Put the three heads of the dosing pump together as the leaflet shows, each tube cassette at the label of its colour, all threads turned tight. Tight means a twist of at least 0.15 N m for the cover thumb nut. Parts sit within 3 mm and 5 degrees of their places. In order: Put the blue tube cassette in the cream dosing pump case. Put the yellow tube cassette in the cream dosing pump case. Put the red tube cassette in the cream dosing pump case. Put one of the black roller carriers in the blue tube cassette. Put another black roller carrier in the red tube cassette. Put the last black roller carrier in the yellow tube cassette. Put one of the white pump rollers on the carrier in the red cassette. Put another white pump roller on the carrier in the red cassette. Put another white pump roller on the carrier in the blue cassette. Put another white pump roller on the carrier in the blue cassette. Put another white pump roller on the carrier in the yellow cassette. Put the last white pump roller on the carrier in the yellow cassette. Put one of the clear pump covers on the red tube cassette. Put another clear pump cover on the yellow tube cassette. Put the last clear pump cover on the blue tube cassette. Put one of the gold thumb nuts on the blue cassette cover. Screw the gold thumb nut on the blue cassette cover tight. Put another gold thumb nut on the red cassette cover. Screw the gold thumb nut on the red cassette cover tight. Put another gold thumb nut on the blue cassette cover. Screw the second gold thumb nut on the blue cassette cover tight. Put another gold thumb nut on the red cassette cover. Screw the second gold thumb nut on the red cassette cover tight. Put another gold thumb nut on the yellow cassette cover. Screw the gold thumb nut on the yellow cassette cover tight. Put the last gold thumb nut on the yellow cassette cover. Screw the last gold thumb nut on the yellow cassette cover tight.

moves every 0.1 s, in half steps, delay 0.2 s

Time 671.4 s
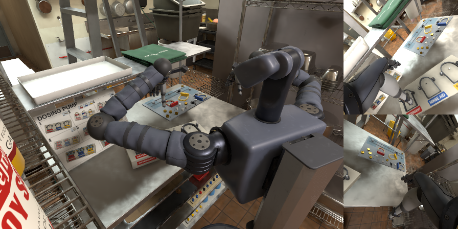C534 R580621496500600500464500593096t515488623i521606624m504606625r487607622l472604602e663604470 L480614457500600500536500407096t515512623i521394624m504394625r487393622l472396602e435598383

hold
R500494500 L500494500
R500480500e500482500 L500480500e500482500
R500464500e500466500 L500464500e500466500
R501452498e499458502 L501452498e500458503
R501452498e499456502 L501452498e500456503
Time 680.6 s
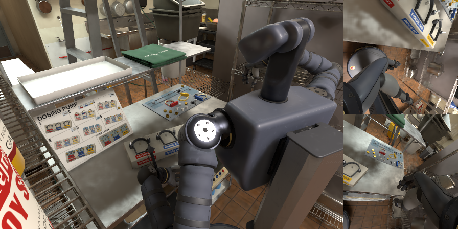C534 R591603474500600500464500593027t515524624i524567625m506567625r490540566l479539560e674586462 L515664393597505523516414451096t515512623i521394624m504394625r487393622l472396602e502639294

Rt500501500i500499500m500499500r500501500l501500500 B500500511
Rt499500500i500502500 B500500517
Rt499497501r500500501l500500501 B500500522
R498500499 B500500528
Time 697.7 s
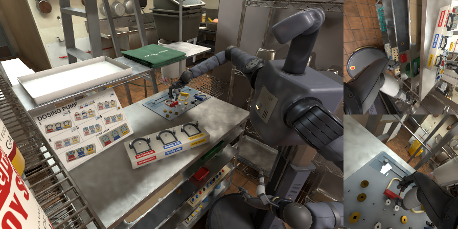C534 R499671563499600500427500568024t515527624i523567625m506566625r490541566l478539560e591591560 L573664376508505600551414500096t515512623i521394624m504394625r487393622l472396602e663639334

R536502517503464498500e538480503
R535502515505464496500
R534502514506466498500
R537504514506466498500
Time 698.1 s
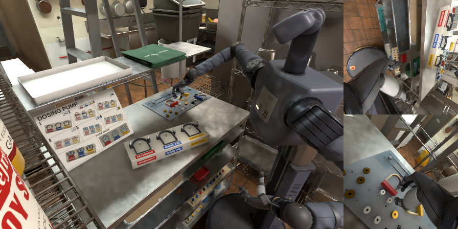C534 R507672567501600502411500546024t515527624i523567625m506566625r490541566l478539560e600586561 L573664377508505600551414500096t515512623i521394624m504394625r487393622l472396602e663639334

R537502514506464498500
R535502515506464498500
R535502515506464498500
R534502514506466498500
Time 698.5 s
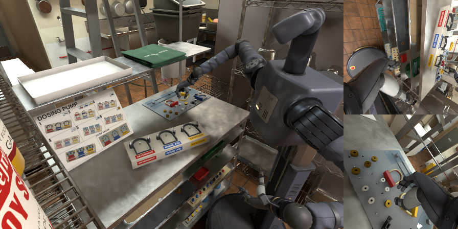C534 R515672570501600508402500521024t515527624i523567625m506566625r490541566l478539560e605580560 L573664376508505600551414500096t515512623i521394624m504394625r487393622l472396602e663639334

R534502514507468499500e518486496
R532502515507468499500e526500497
R534502514506468501500e532514498
R535502515506466501500
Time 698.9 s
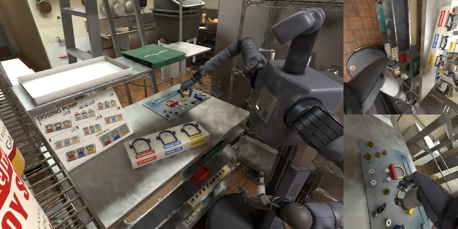C534 R524673574499599513400500494024t515527624i523567625m506566625r490541566l478539560e609577559 L573664376508505600551414500096t515512623i521394624m504394625r487393622l472396602e663639334

R535500515506464501500
R536502513506464501500
R536502513507464502500
R537502514507462502500
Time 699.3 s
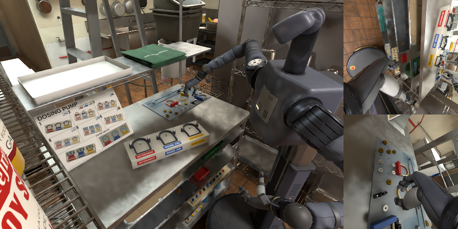C534 R531673578494598517405500468024t515527624i523567625m506566625r490541566l478539560e618583558 L573664376508505600551414500096t515512623i521394624m504394625r487393622l472396602e663639334

R538502516507462502500
R538504516505464503500
R538504516505464503500
R536502517504466502500
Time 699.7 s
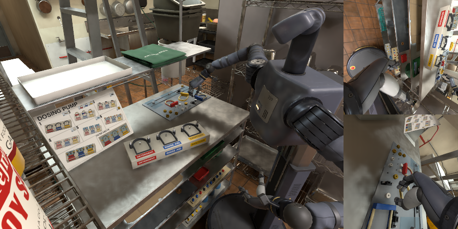C534 R538674580488597519416500446024t515527624i523567625m506566625r490541566l478539560e625589557 L573664376508505600551414500096t515512623i521394624m504394625r487393622l472396602e663639334

R534500517500466500500
R524500511500474500500
R509500505
hold
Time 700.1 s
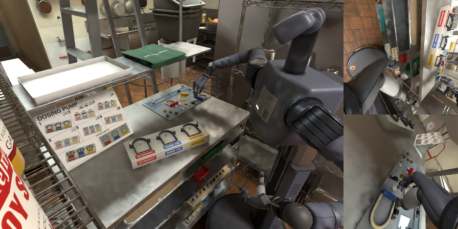C534 R545674584482597517432500427024t515527624i523567625m506566625r490541566l478539560e626593556 L573664377508505600551414500096t515512623i521394624m504394625r487393622l472396602e663639334

hold
hold
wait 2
R503514500
R506526501
